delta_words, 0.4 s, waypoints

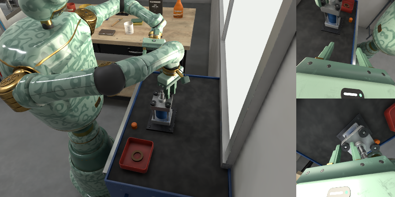R 62 652 675, 0 100 0, -67 0 -74, 30. L -16 643 887, -18 64 -75, -97 -1 22, 70. Base. Camera 795, -4 71 70, 100 5 0

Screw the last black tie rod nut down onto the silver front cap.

R right 0 ccw 23 close 15 L right 0 B500500500
